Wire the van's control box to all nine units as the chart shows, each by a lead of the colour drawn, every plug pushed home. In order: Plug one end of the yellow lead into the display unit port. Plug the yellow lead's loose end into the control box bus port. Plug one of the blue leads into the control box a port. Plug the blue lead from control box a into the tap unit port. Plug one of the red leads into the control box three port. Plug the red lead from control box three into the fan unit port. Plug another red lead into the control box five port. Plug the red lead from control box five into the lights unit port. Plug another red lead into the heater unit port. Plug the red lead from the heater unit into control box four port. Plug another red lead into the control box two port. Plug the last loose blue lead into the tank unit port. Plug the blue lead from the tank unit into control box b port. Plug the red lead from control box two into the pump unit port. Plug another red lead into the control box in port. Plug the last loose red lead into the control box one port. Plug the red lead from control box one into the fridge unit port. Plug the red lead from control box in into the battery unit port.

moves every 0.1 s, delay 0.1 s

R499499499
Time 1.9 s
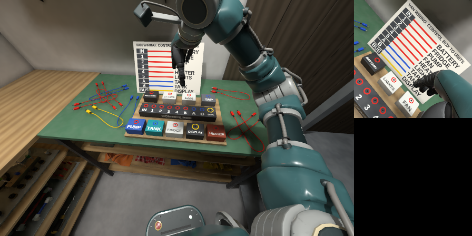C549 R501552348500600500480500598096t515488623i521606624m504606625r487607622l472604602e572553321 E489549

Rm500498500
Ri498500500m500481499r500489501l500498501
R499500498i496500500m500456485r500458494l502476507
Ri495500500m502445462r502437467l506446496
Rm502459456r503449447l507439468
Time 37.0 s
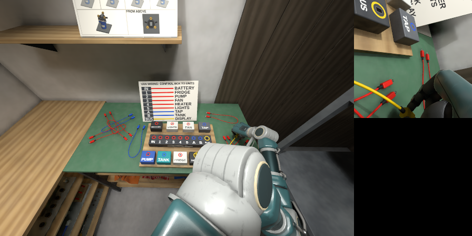C549 R596659354527594522437500578002t515534624i516558625m506544564r490542557l479540552e575618248 E446549

R498469502488500515500t503525490i504475489r500501499l500501499
R497469501488500515500
R495470501488501514500
R492472501488502514500
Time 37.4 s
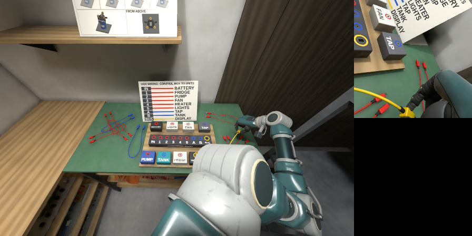C549 R595646354506600505438500578002t515535624i517558626m506545563r490543556l478541551e585610257 E446549

R489477501489506514500
R486482500490509513500
R482489499491511512500
R479495499492512512500
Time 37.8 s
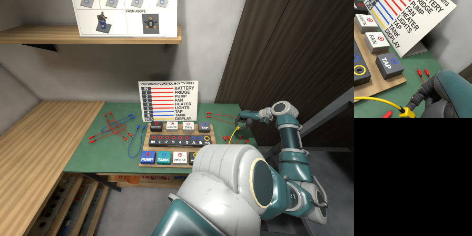C549 R589637354485598490446500584002t515535624i517558626m506545563r490543556l478541551e589605263 E446549

R478501499492512512500t504524490
R478503499492512512500
R479504499493512513500
R479505499494512513500
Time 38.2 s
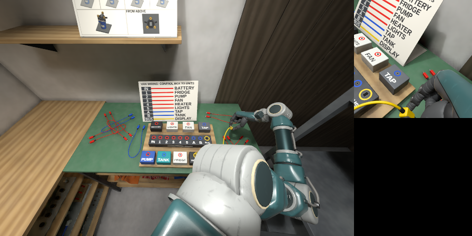C549 R579637353465592483462503592002t516534624i517558626m506545563r490543556l478541551e587608263 E446549

R479507498494512513500
R478507498494511514500
R478507498495511514500
R479507499496512514500
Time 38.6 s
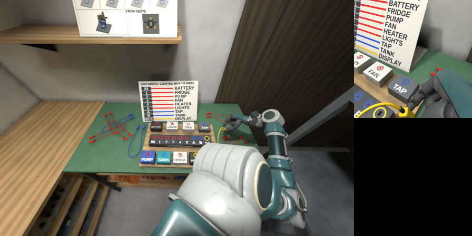C549 R570640353443581483478505597002t516535624i517558626m506545563r490543556l478541551e582614261 E446549

R479508498496512514500
R479509497497511514500t505524490
R479510497498511514500
R479512497498512515500e471519491
